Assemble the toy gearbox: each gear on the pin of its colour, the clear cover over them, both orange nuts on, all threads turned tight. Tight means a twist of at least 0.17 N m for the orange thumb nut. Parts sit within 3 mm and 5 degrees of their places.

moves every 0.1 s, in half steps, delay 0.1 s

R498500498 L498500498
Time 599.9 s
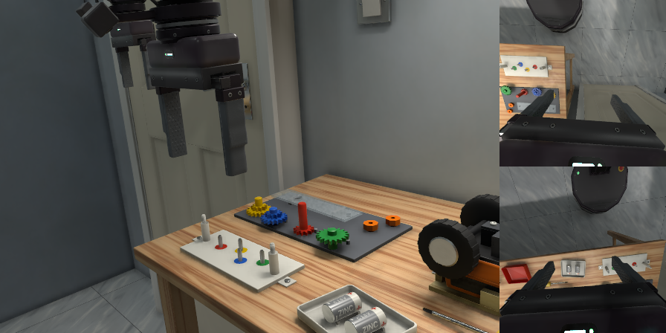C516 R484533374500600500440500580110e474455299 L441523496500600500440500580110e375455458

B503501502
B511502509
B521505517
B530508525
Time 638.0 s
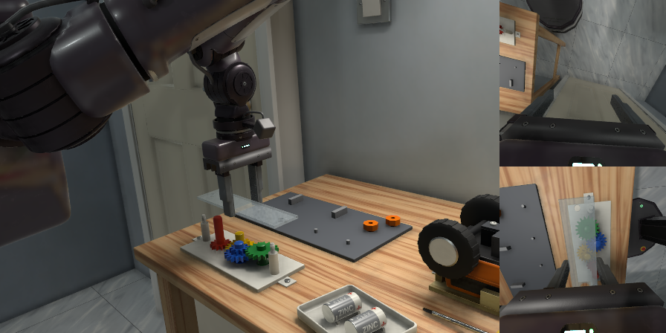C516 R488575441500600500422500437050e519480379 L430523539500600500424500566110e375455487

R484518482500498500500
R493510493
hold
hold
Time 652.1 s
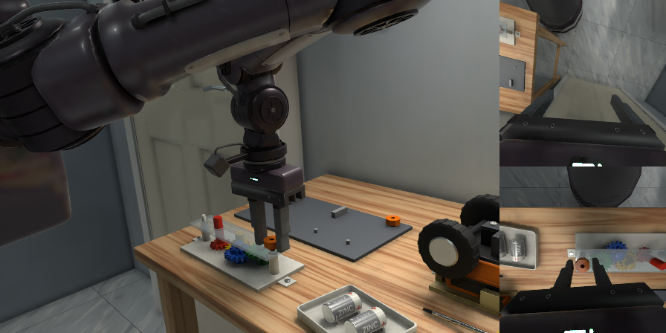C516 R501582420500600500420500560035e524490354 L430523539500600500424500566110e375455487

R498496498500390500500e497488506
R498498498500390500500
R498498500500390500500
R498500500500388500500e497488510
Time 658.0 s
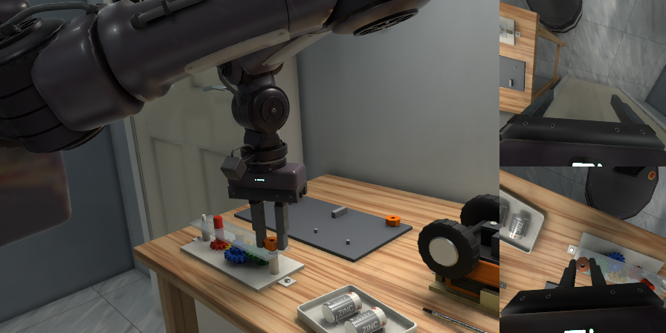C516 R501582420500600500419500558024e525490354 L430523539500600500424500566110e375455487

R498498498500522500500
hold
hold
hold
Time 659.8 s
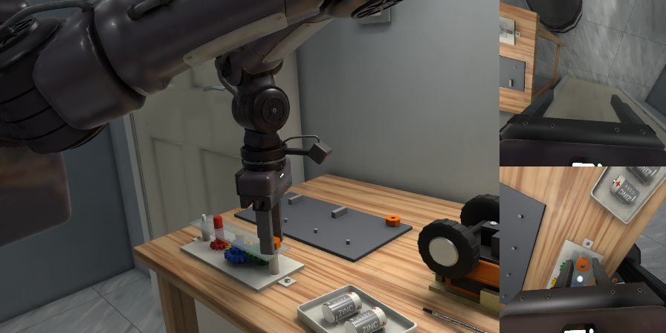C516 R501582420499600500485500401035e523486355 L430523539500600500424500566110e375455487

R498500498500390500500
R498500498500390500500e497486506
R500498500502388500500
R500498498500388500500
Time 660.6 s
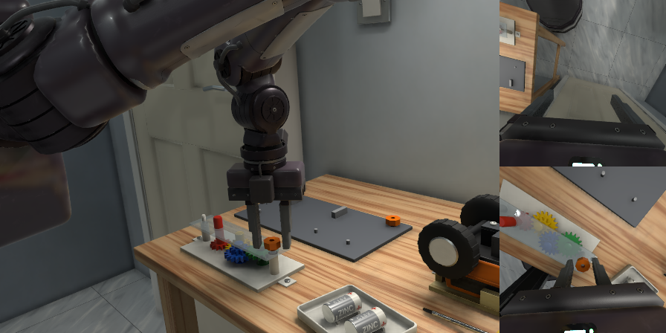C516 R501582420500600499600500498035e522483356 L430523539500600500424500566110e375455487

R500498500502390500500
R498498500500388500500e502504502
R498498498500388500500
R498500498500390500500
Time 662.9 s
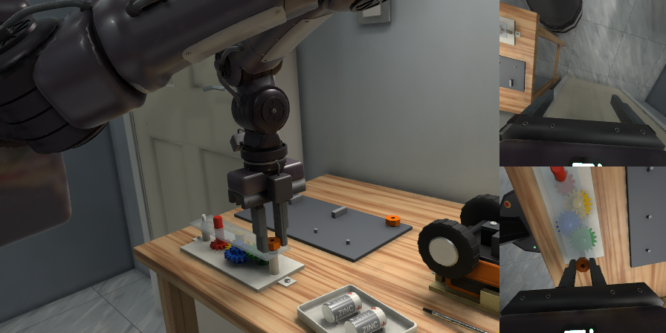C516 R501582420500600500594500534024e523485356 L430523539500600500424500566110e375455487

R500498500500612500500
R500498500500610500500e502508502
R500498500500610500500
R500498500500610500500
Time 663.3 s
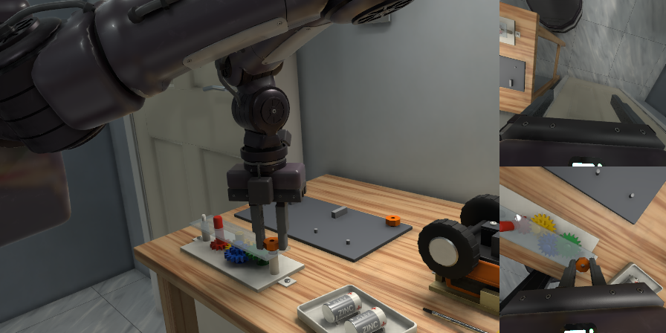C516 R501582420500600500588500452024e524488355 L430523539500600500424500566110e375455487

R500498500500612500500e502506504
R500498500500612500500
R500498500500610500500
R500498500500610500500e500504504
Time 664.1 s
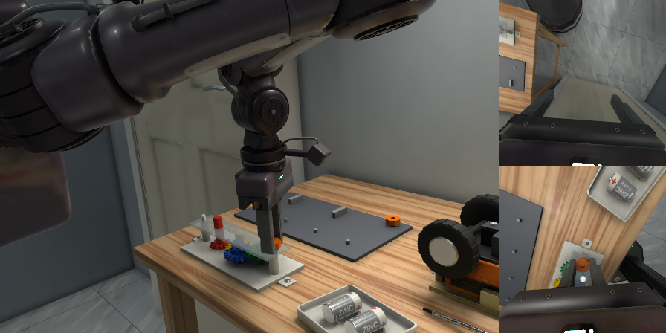C516 R501582420500600500442500419024e524490354 L430523539500600500424500565110e375455487

R500498498500610500500
R500498498500612500500
R500498498500610500500e501508506
R500498498500610500500
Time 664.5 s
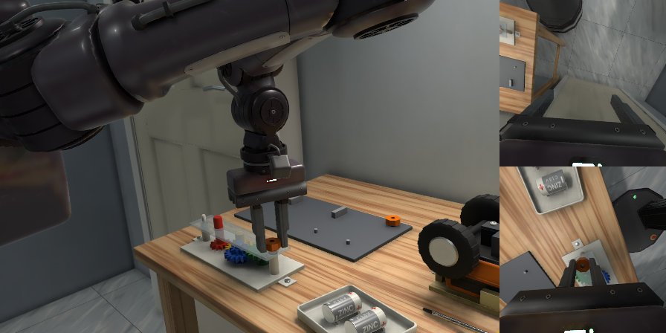C516 R501582420500600500401500490024e525491354 L430523539500600500424500566110e375455487

R500498498500610500500e500504504
R500498498500602500511
R498498498500564500500
R498498498500524500500
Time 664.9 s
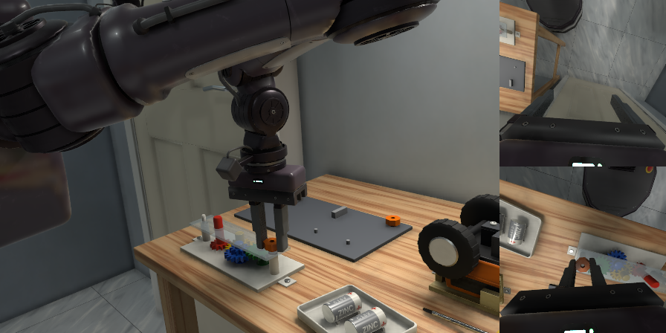C516 R501582420500600500421500562024e525492354 L430523539500600500424500566110e375455487

hold
hold
hold
hold
hold
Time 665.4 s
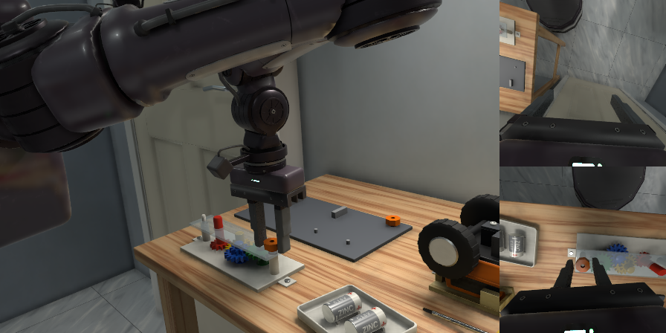C516 R501582420500600500424500566035e525492354 L430523539500600500424500566110e375455487

R500498500500456500500
R500498500500412500500e499490506
R498498498500398500500
R498498498500396500500
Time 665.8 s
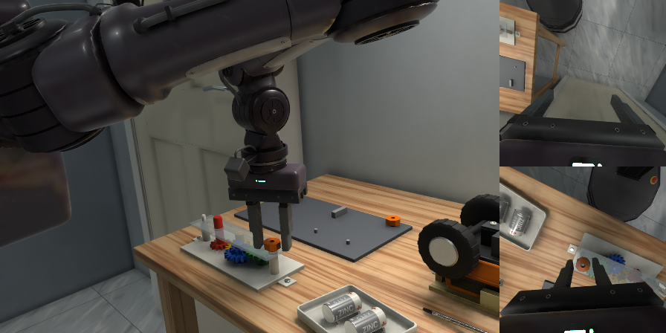C516 R501582420500600500402500519035e525491355 L430523539500600500424500566110e375455487

R498500498500396500500e499492506
R500500500500398500500
R500498498502398500500
R498498498500398500500e498490504
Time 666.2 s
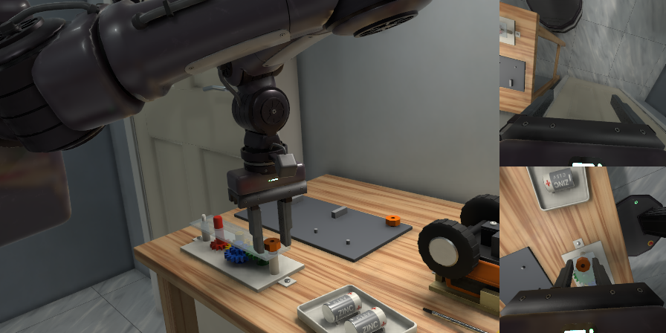C516 R501582420500600500417500444035e524490354 L430523539500600500424500566110e375455487

R498498498500398500500
R498498500500396500500
R498500498500396500500e497488508
R500500498500398500500
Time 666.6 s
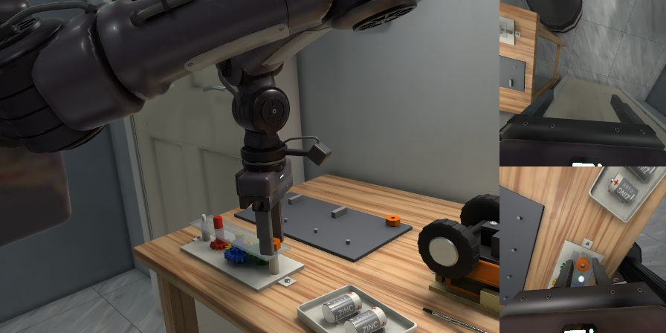C516 R501582420500600500482500402035e524488355 L430523539500600500424500566110e375455487

R500498498502398500500
R498498500502398500500e497490506
R498498498500398500500
R500498498500404500485
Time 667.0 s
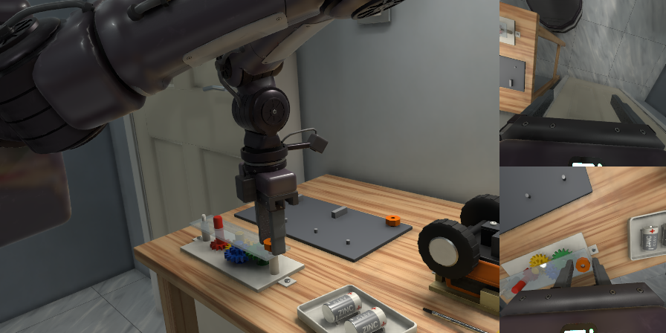C516 R501582420500600500556500417035e523485356 L430523539500600500424500566110e375455487

R500500498500440500500
hold
hold
hold
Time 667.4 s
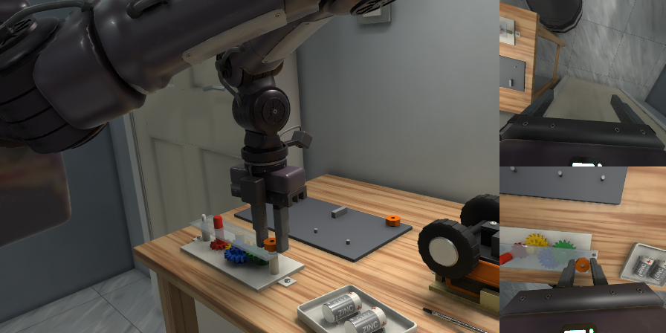C516 R501582420499600500576500435025e523485356 L430523539500600500424500566110e375455487

hold
hold
R498498498500500500494
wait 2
R498498498500540500500e500498504
R498498498500582500500
R498498498500596498500
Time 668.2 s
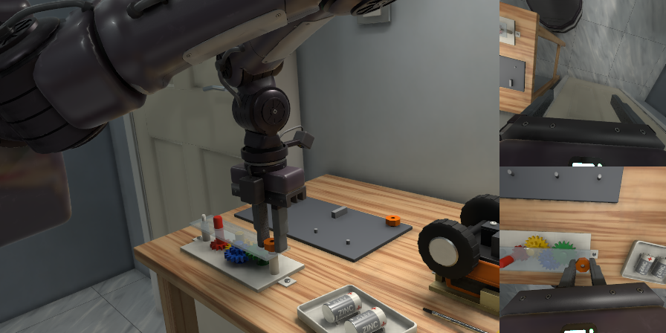C516 R501582420499600500560500420024e523486355 L430523539500600500424500566110e375455487

R498498498500596498500e502508504
R498498498500596500500
R498498498500590500500
R498498498500564500500e501502506
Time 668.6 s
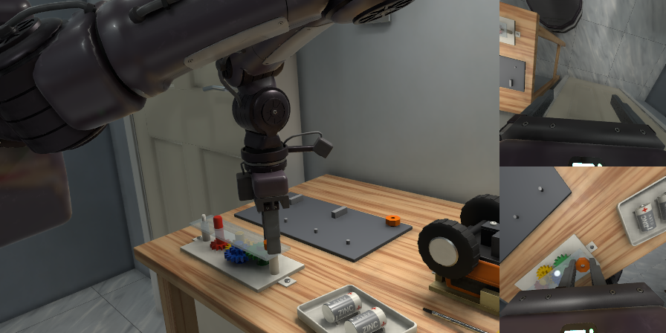C516 R501582420499600500492500400024e524488355 L430523539500600500424500566110e375455487

R498498498500536500500
R498498500500522500500
R498498500500520500500
R498498500500520500500
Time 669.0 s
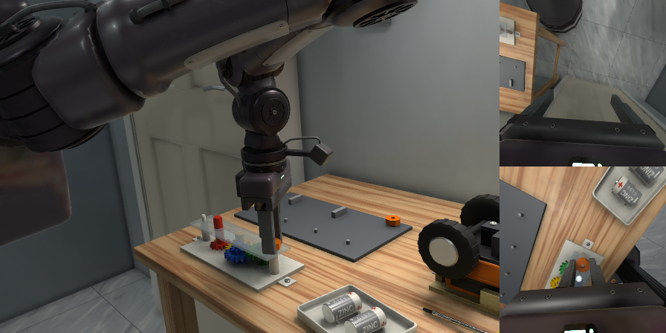C516 R501582420500600500464500407024e524488355 L430523539500600500424500566110e375455487

R498498498500520500500
R498498498500520500500
R498498498500522500500
R498498500500524500500
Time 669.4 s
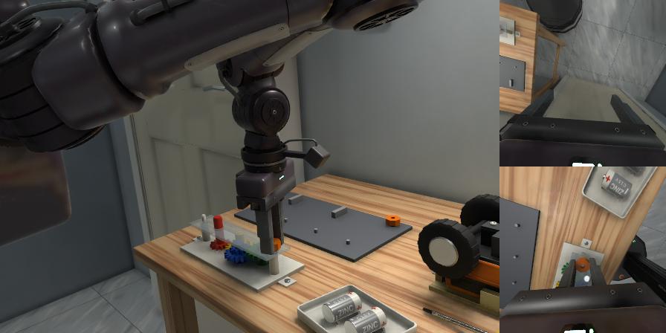C516 R501582420500600500450500414024e524489354 L430523539500600500424500566110e375455487

R498498500500526500500
R498498500500526500500
R498498500500524500500
R498498500500524500500
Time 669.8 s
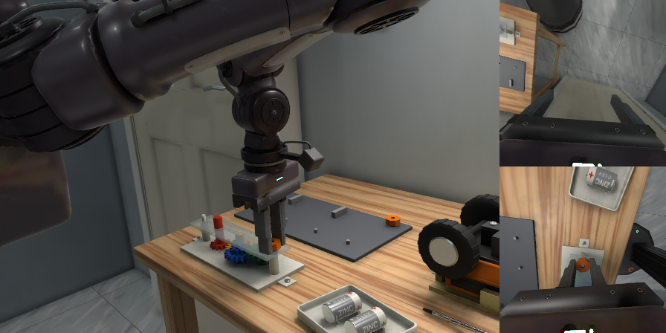C516 R501582420500600500434500425024e524490354 L430523539500600500424500566110e375455487

R498498500500524500500e499496506
R498498500500524500500
R498498500500524500500
R498498500500518500500
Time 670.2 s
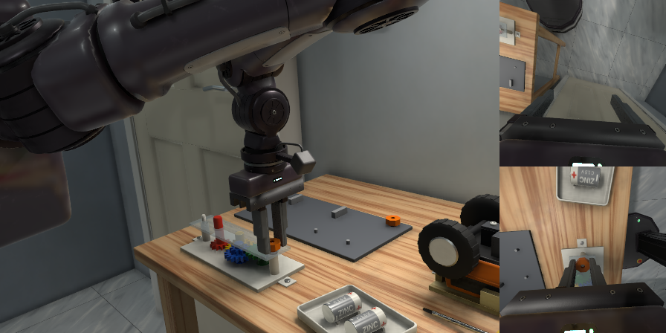C516 R501582420500600500421500439024e524490354 L430523539500600500424500566110e375455487

R498498500500512500500
R498498500500508500500
R498498500500508500500
R498498500500508500500
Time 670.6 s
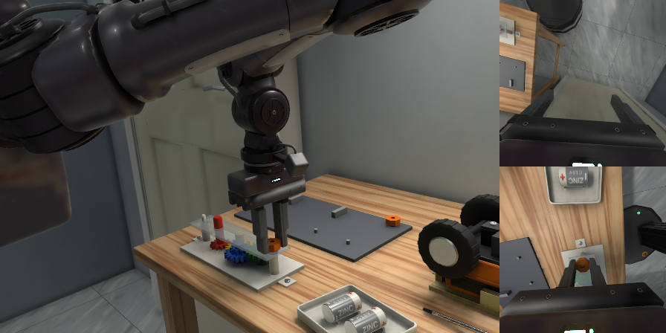C516 R501582420500600500416500446024e524490354 L430523539500600500424500566110e375455487

R498498500500510500500
R498498500500514500500
R498498500500520500500
R498498500500524500500
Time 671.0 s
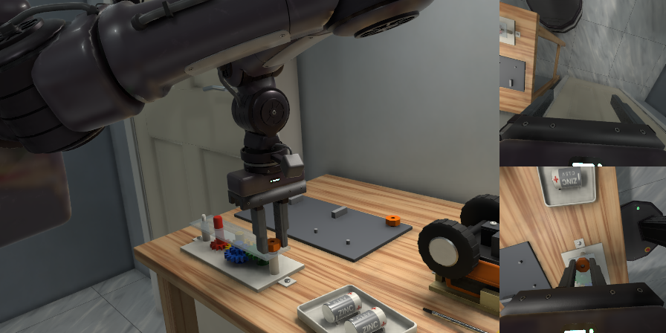C516 R501582420500600500411500455024e524490354 L431523539500600500424500566110e375455487

R498498500500526500500
R498498500500526500500
R498498500500524500500
R498498500500524500500e499496508
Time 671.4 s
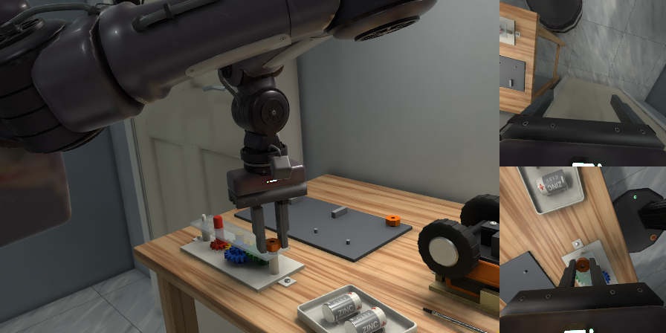C516 R501582420500600500404500473024e525491354 L430523539500600500424500566110e375455487

R498498500500524500500
R498498500500524500500
R498498500500526500500
R500498500500526500500
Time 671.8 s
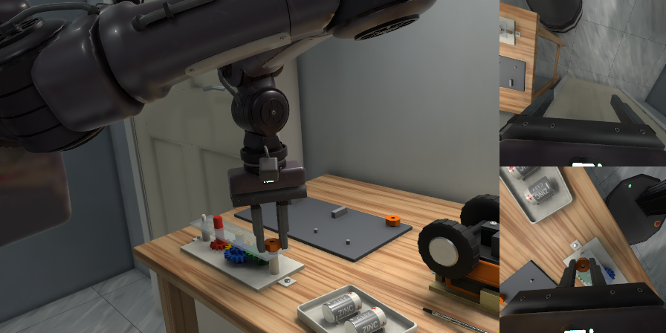C516 R501582420500600500400500492024e525491354 L431523539500600500424500566110e375455487

R500498500500524500500
R500498500500518500500
R498498500500512500500
R498498498500498500500
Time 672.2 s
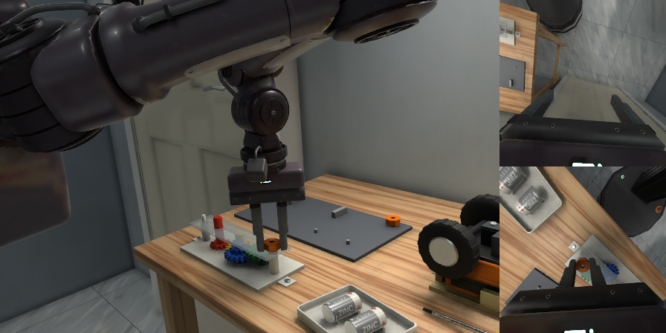C516 R501582420500600500400500506024e525491354 L430523539500600500424500566110e375455487

hold
hold
hold
hold
R500498498500504500500
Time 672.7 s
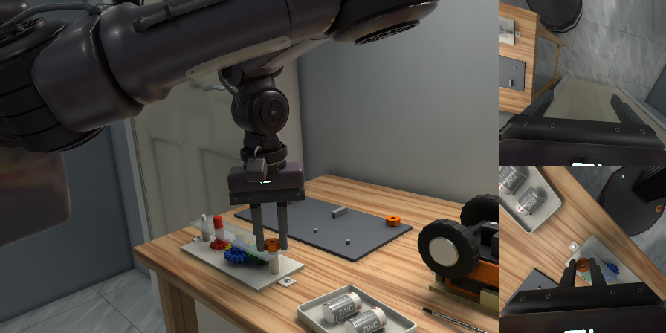C516 R501582420500600500400500505024e525492354 L430523539500600500424500566110e375455487

R500498498500510500500
R500498498500510500500
hold
hold
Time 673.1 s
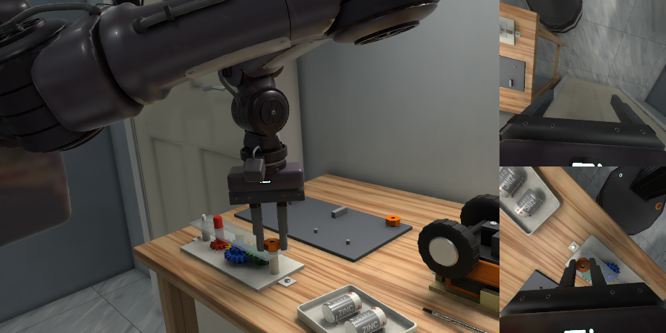C516 R501582420500600500400500509024e525492354 L430523539500600500424500566110e375455487

R500498498500504500516
hold
hold
hold
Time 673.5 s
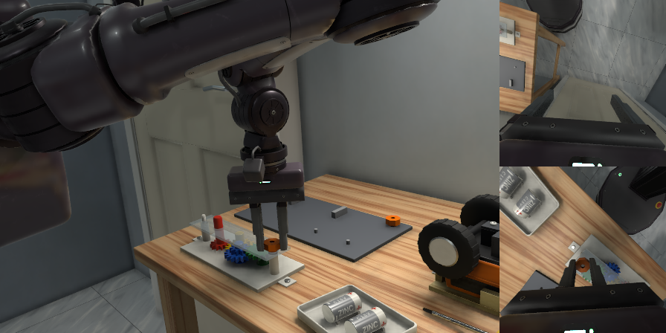C516 R501582420500600500400500510026e525492354 L430523539500600500424500566110e375455487

hold
R498500500
R498492500500498500500e498488504
R498476498500496500500e492474505
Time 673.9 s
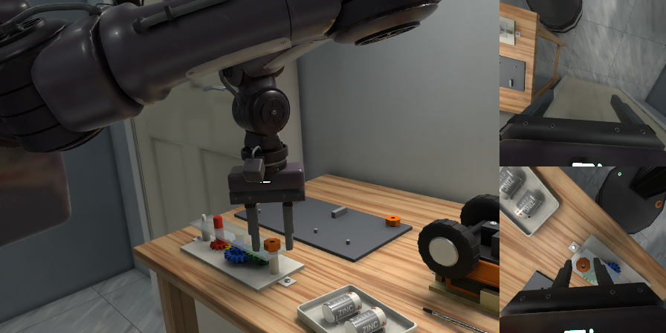C516 R501582420500600500400500510040e525491354 L431523539500600500424500566110e375455487

R511466507500472500500e492470505
R532468519500432500500e493474511
R547476529500406500500e496480517
R554486533500400500500e496484524
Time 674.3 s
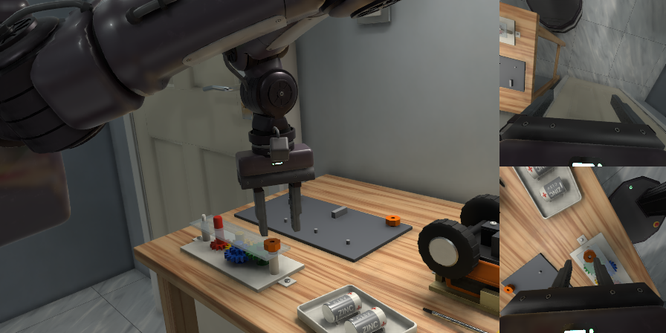C516 R507576424500600500406500466040e523485355 L430523539500600500424500566110e375455487

R558494534500398498500e497486530
R558498534500398498500e496486537
R556498535500398500500e494484539
R556500535500398500500e494486541
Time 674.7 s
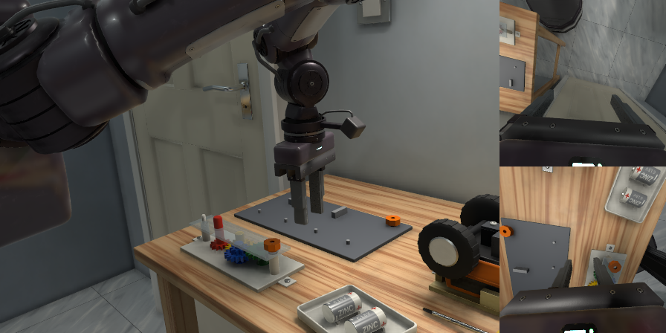C516 R520575432499600499456499410040e522482362 L430523539500600500424500566110e375455487

R556502535502398500500e492488543
R556504535502396498500e494496545
R558504534502396498500e497506547
R556506535500398500500e499516548
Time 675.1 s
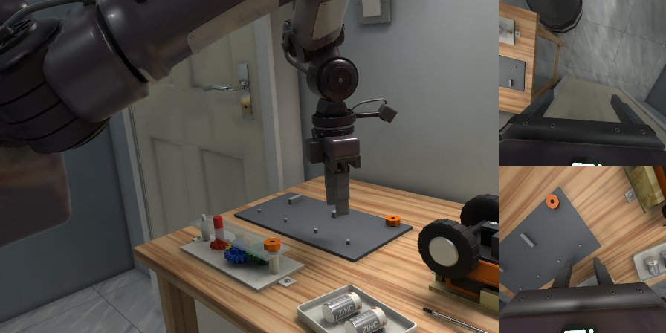C516 R533576440500600500533500405040e521480371 L430523539500600500424500566110e375455487

R556508533500398500500e495516551
R556510533502396500500e493518553
R554512535502396500500e492522557
R554514533500398498500e490528561
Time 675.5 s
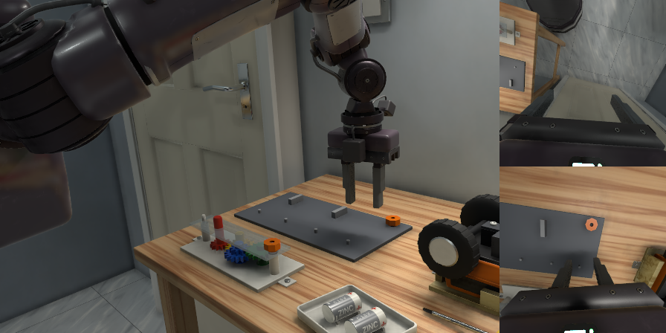C516 R546579448499600500590501456040e520484382 L430523539500600500424500566110e375455487

R553518531500398498500e488538564
R549524529502400500500e486546564
R539528524502414500500e486546556
R521526512500438498500e486536544
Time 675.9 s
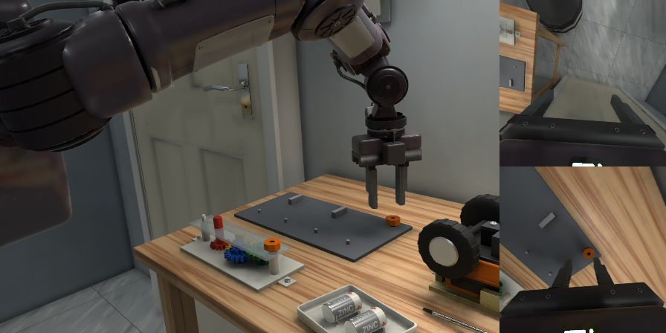C516 R557584455499600500596501526040e517492394 L430523539500600500424500566110e374455487

R508516503500464498500e491524527
R502504500502484500500
R498498498502496500500
hold
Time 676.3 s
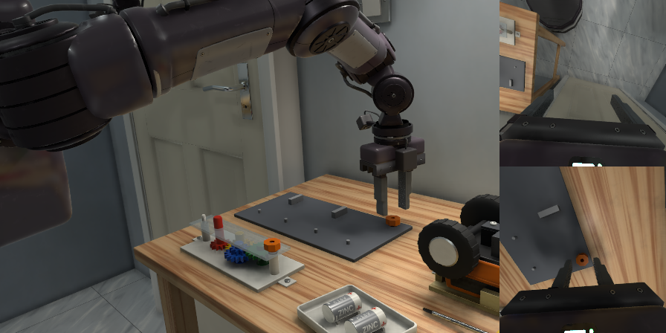C516 R558586456500600500590500543040e517495395 L430523539500600500424500566110e374455487

hold
R498512496
R497524494
R497526494
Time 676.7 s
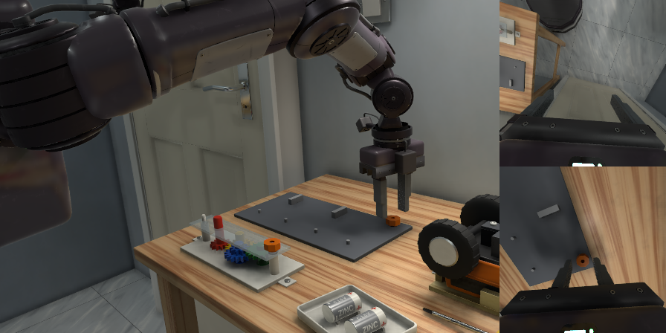C516 R558589456500600500591500542040e517496395 L430523539500600500424500566110e374455487

R498522498500500500480
R496512498
hold
R498498496
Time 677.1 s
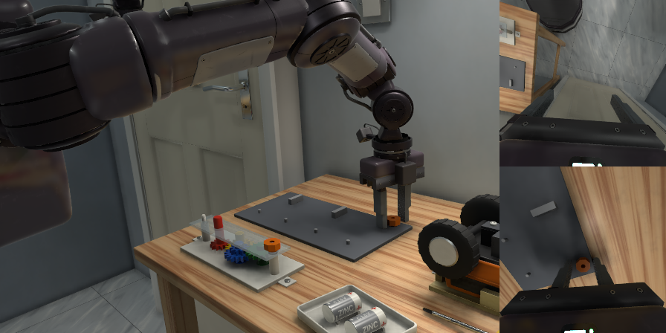C516 R558593456500600500591500542038e517498396 L430523539500600500424500566110e374455487

hold
hold
R498496498
R496482498500498500494
R490468497500494500500
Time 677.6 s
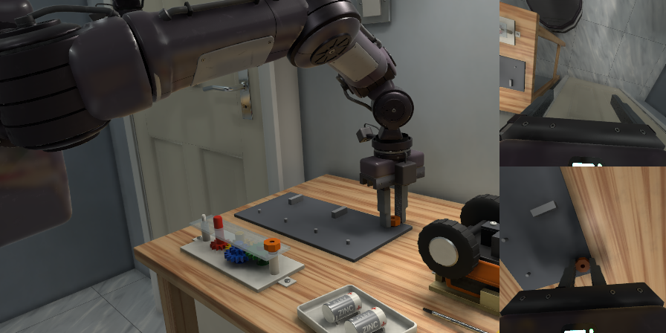C516 R558592456500600500591500542024e517497396 L430523539500600500424500566110e374455487

R462456498500478500500
R432450499500460500500
R409454497500452500500e505462469
R399464498500450500500
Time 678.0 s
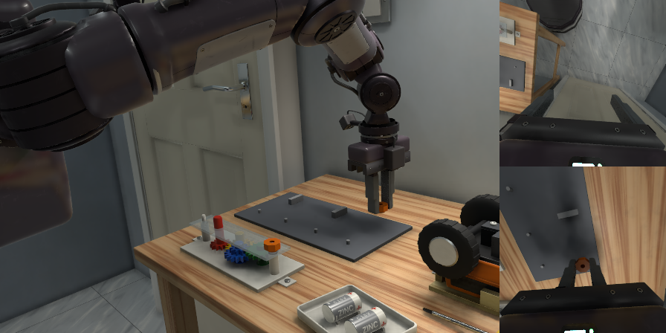C516 R548583456500600500579500561024e518488389 L430523539500600500424500566110e374455487

R398472500500448500500
R398476500498448500500
R396478501498448502500
R394480501500448502500
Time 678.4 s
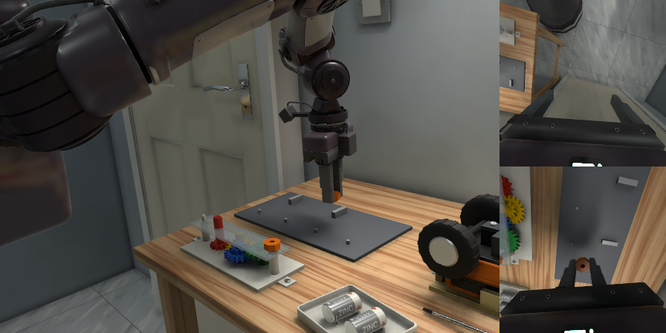C516 R525577456501600500549500587024e517481385 L430523539500600500424500566110e375455487

R396484501500448502500
R396486501500448500500
R394490501500450500500
R394494501500450502500
